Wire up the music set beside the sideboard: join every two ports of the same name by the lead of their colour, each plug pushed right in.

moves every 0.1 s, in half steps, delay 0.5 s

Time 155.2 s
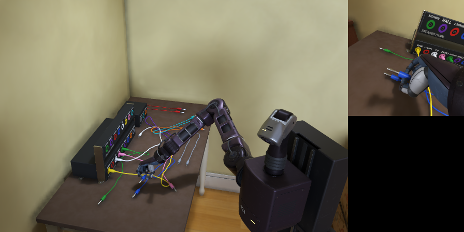C529 R466747552481590461411500545003t515527590i516548592m505538553r491536547l481535543e548672575

hold
hold
hold
hold
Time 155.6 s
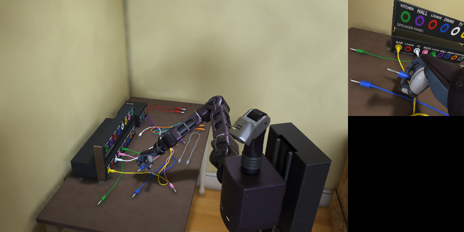C529 R465747570476590464418500557003t515527590i516548592m505538553r491536547l481535543e552671582

hold
hold
hold
hold
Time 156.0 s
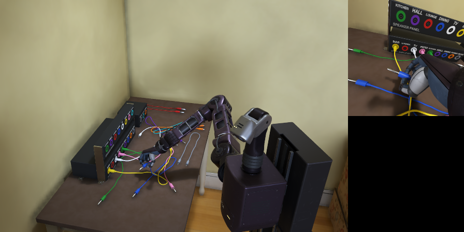C529 R467747572475590464418500557003t515527590i516548592m505538553r491536547l481535543e552671583

hold
R500500514500508500500
R500498531500518500500
R500498551500528500500
R502498562500536500500
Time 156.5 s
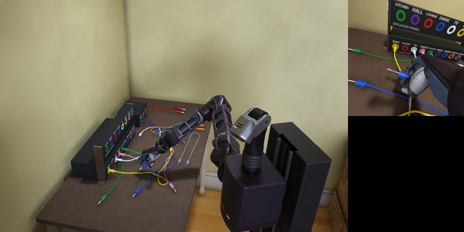C529 R466747572475590464418500557003t515527590i516548592m505538553r491536547l481535543e552671583

R507498569500540500500
R512498569500542500500
R518498567501542501500
R524498567501542501500
R522498568501542501500
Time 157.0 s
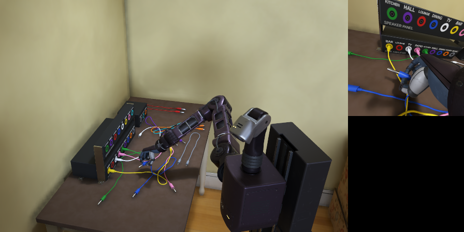C529 R466747577472590466424500565003t515527590i516548592m505538553r491536547l481535543e553672583

R517498568500540500500
R505500571500540500500
R493500572500540500500
R484502575500542500500
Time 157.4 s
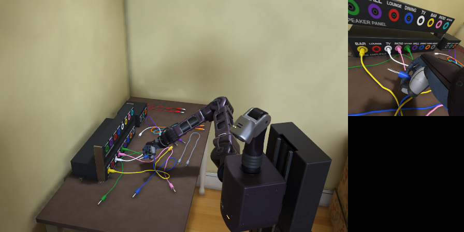C529 R468747591463590475445501583003t515527590i516548592m505538553r491536547l481535543e555673583

R481502575501542499500t502510496i501490495m500500499
R480506576503542500500
R478510575503542500500t502512494i502489493
R473514572501540501500t502514493i503487492
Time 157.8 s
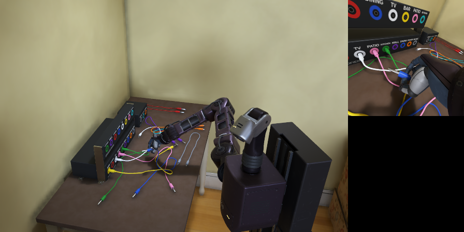C529 R471747605458589486469501595003t515527590i516548592m505538553r491536547l481535543e556675583

R464518569501536501500i503486491
R453524552501524501500t502516492i503485490
R443526534503512500500t502517490i504484489
R443524517501504499500t502517491
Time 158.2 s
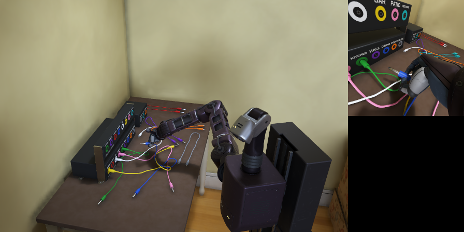C529 R468748621455590498497501600003t515527590i515548592m505538553r491536547l481535543e548679584

R453520510
R472512503t501514493i503486491l500500499
R489504500501500501500t500509496i502490495
Rt500507497i501493496
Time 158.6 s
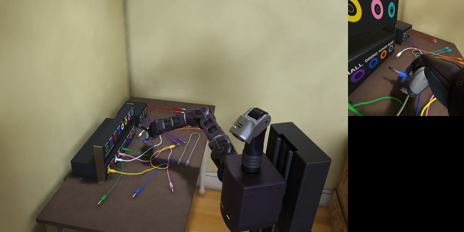C529 R462751635456589509521501598002t516528590i515548592m505538552r491536547l481535543e534686583

hold
hold
hold
hold
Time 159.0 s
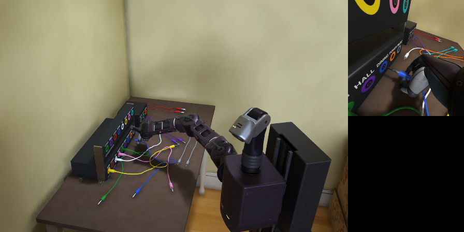C529 R452756638456589510522500597002t516528590i515548592m505538552r491536547l481535543e522693579

Ri502491495
R503498497
R504496499
R504494499
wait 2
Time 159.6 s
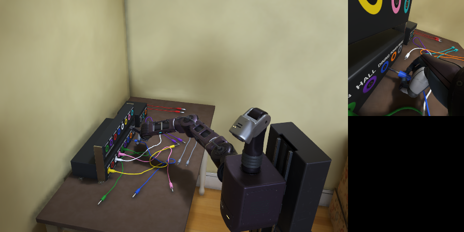C529 R452756638456589510522500597003t515527590i515549592m505538552r491536547l481535542e522694579

hold
hold
hold
hold
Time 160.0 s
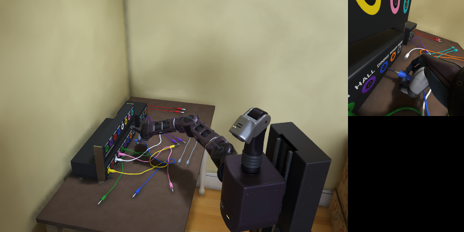C529 R453755638456589510522500597003t515527590i516548592m505538552r491536547l481535542e523693579

R497500500500502497500
R493500499499502493500
R489500500499502490500
R487498499497502491500
R486498500
R486498500500500500500
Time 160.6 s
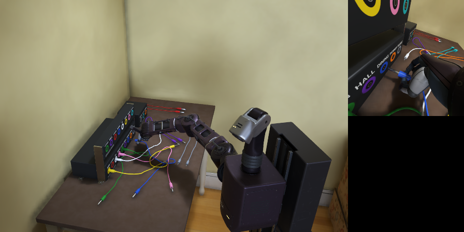C529 R453755638456589510523500597003t515527590i516548592m505538552r491536547l481535542e523693579

R492500500504500510500
R496498499507500521500
R501500499508500528500
R501498499507500527500
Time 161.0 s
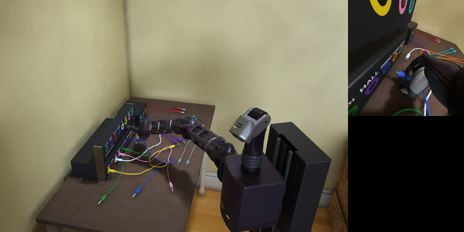C529 R451755639461592509524500597003t515527590i516548592m505538552r491536547l481535542e518695577

R501498496504500518500
hold
R500498497
hold
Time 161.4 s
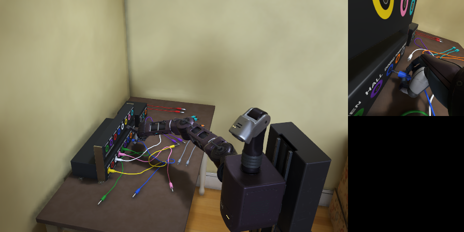C529 R448755639454588512524500597003t515527590i516548592m505538552r491536547l481535542e518696577

hold
hold
hold
hold
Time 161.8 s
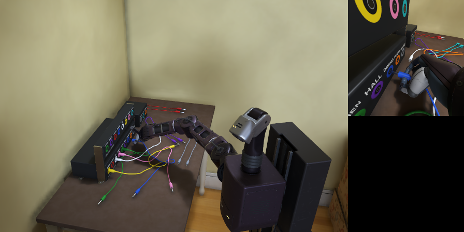C529 R448755639445582514524500597003t515527590i516548592m505538552r491536547l481535542e522695579

hold
R501496496500502500500t501512494i502488493
R499496493500504500500t501513494i502487493
R494496494501504501500i503487492
R486498497
R483498500500504500500
R483498500500506500500
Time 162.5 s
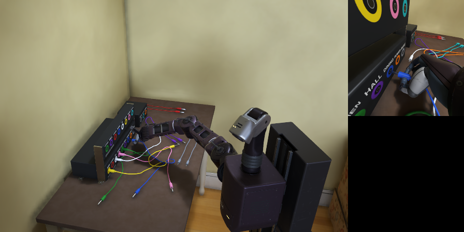C529 R448756639445582514524500597003t515527590i516548592m505538552r491536547l481535542e522695578

R482498498500506500500t502516492i503484490
R480500497500506500500t503518490i504482488
R482498498500506500500t504521487i505480485
R480498497500506500500t505523485i505478483
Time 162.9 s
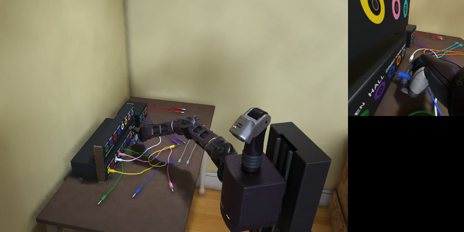C529 R447755639445582515527500596002t515528590i515548592m505538552r491536547l481535542e520696578

R477498497501506501500t506525483i506477481
R475498497500506503500t507526482i506476480
R476498496500506500500
R479498496500506500500
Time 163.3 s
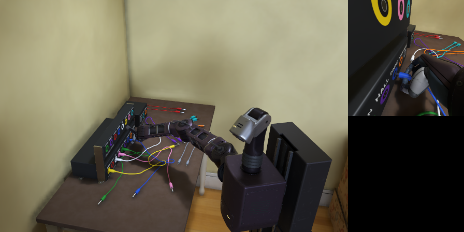C529 R444755640446582518531500595002t513528590i515548592m505538552r491536547l481535542e516698576

R480498494500508500500
R482498493500510500500i506475479
R483498494500502500500
R486496494500492500500
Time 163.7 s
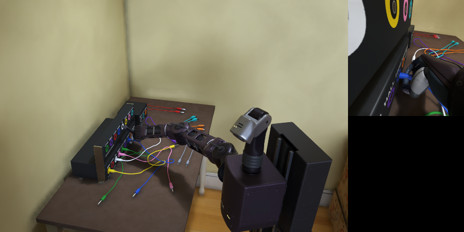C529 R442755641446582520535500593001t511529590i515548592m505538552r491536547l481535542e511700572

R487496496500484503500
R489498497500484503500
R492498494
R494498491500496500500
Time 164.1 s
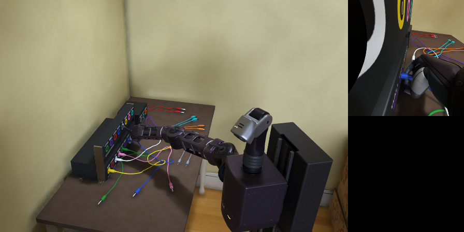C529 R441755641448582524542500591001t508530589i515548592m505538552r491536547l481535542e505703568

R494498491
R494498491
hold
hold
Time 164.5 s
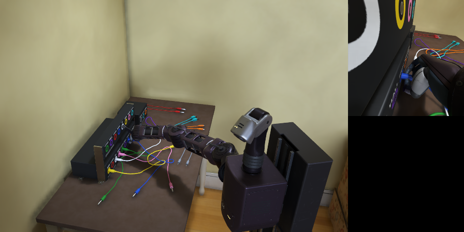C529 R440755641446582520535500594001t507530589i515548592m505538552r491536547l481535542e507702570

hold
hold
hold
hold
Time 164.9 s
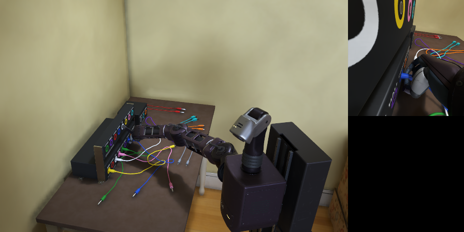C529 R441755641446582520535500594001t508530589i515549592m505538552r491536547l481535542e509701571

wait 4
R500498494
R506498497t509520487i505479484m500500502r500500501l500500501
R506498497t507507496i502493494m500500505r501497503l501498503
Rt505495501i499506499m500499508r501498507l501498506
Rt504492501i498510500m500499507r500499505l501499504
R503494497t504491501i498510500m500500506r500500504l500500502
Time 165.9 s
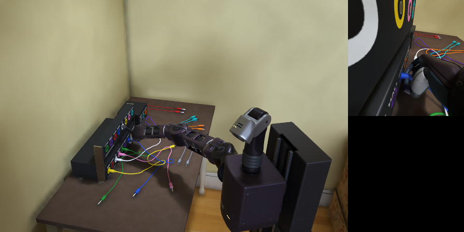C529 R441755641446582520534500594001t508530589i515549592m505538552r491536547l481535542e509701571

R507480496499500499500i499505500m500500504r500500503l500500502
R520462494t500498500i500501500m500500503r500500503
R548448489499500496500i500499500
R576446481497500491500t499501500m500500499l500500501
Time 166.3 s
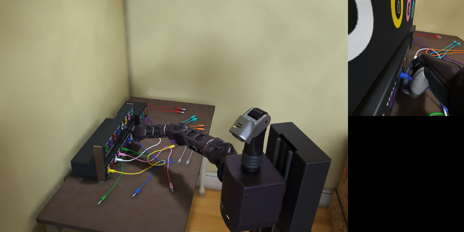C529 R441755641446582520534500594004t513527590i516552591m505537558r492534551l482533547e511701572

R596452475496500487500m500500499
R601462474494500486500
R588472478496500487500e582462520
R562482483496500490500
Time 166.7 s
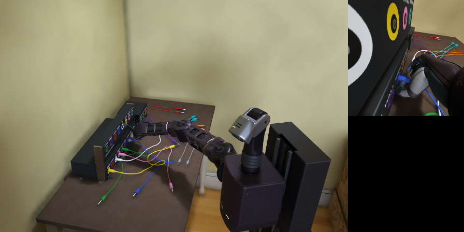C529 R443751640446582519534500594015t515520591i514559591m505536563r492534555l482533549e514698575

R533492490
hold
hold
hold
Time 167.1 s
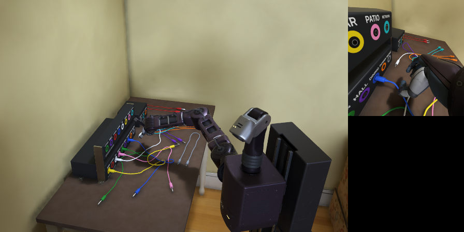C529 R461742636453586517534500594014t514521591i514558591m505536562r492534556l482533550e533686582

hold
hold
hold
B497497502
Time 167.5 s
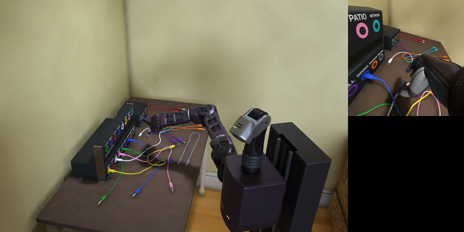C529 R468741635456588516534500594014t514521591i514558591m505536562r492534556l482533550e541683584

B491492506
B484486511
R504500501 B478481516
B472475520
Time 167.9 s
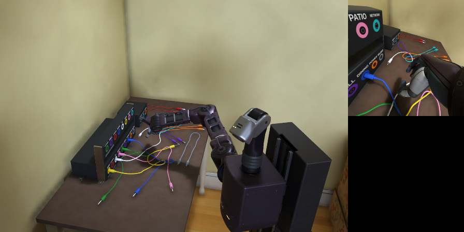C529 R467741635456588516534500594014t514521591i514558591m505536562r492534556l482533550e541683584

B466470524
B461465527
B457461531
B454457534
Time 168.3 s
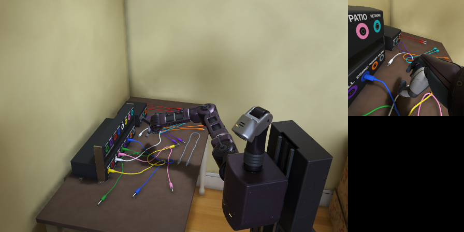C529 R467741637456588515532500595014t514521591i514558591m505536562r492534556l482533550e541683587

B451455536
B449453536
B447451538
B446450539
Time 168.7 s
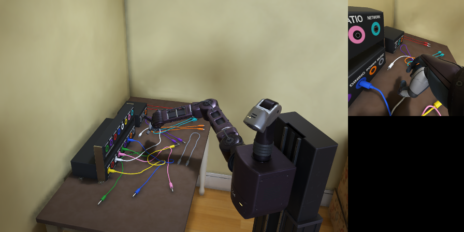C529 R467741645455588512525500597014t514521591i514558591m505536562r492534556l482533550e544683598

B447450539
B447451538
B449452537
B450454536
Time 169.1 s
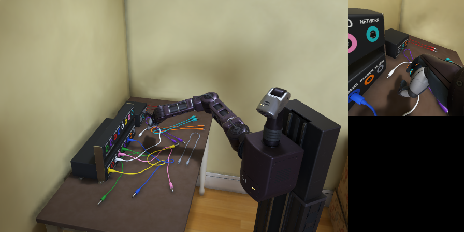C529 R466741655454588507515500599014t514521591i514558591m505536562r492534556l482533550e547683617

B453457534
B456461532
B461465528
B466469524
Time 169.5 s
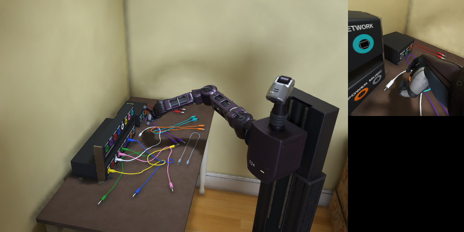C529 R463741667453588502504500600014t514521591i514558591m505536562r492534556l482533550e548683639

B471474521
B477479517
B483485512
B490491507
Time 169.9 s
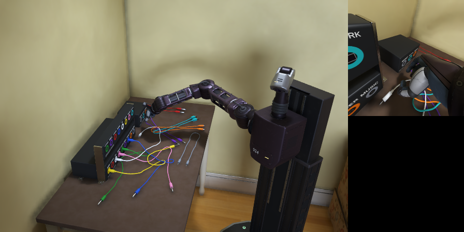C529 R459741677453588497494500600014t514521591i514558591m505536562r492534556l482533550e547683657

hold
hold
hold
hold
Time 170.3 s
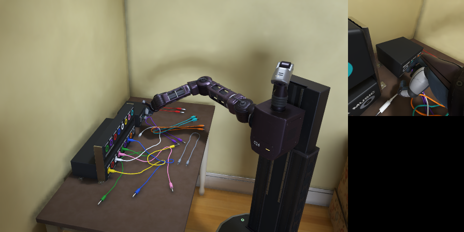C529 R456741682453588494488500599014t514521591i514558591m505536562r492534556l482533550e545683669

R501500501
hold
hold
hold
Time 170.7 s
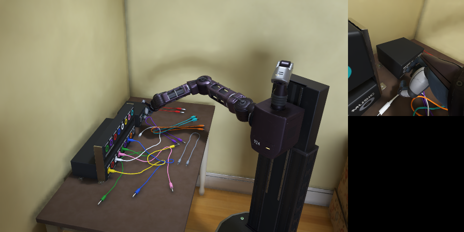C529 R456741683453588494488500599014t514521591i514558591m505536562r492534556l482533550e545683671

hold
hold
hold
R511500494500492500500
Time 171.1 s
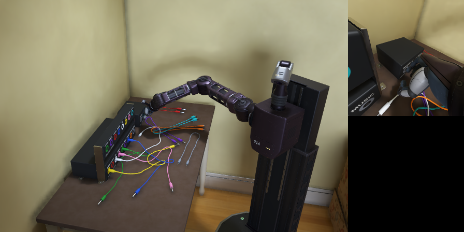C529 R456741683453588494488500599014t514521591i514558591m505536562r492534556l482533550e545683671

R521500490500482500500
R535502487500472500500
R543502486500466500500
R548504483501460499500
R547504482501458499500
R545504480499458499500
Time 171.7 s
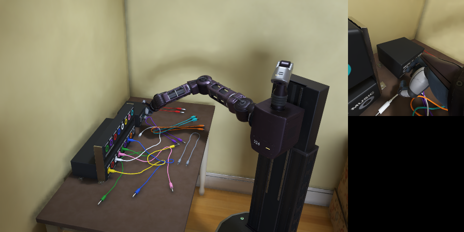C529 R457741682454588493484500599014t514521591i514558591m505536562r492534556l482533550e545683671

R541502482499460499500
R537500483500460500500
R531500486501460499500
R527498487501458499500
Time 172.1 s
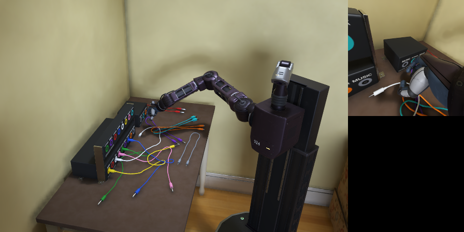C529 R465742680457588483462499592014t514521591i514558591m505536562r492534556l482533550e554678676

R521496487499460499500
R518496487500460500500
R516494487500460500500
R514494489501460501500
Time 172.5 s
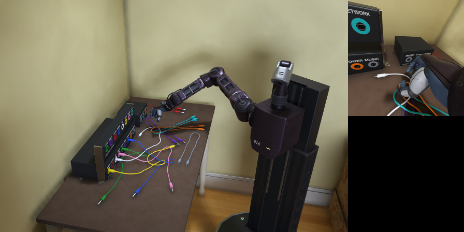C529 R473742676463589472438500579014t514521591i514558591m505536562r492534556l482533550e563673679

R513496487500460500500
R516500485500458500500
R521502485500458497500
R526502486500458500500
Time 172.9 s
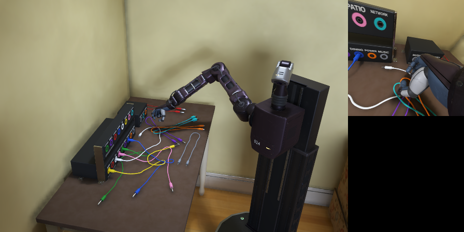C529 R478742674473589463419500559014t514521591i514558591m505536562r492534556l482533550e564666678

R528502486500460500500
R530504485500460500500
R530506485501460499500
R530508485501460499500
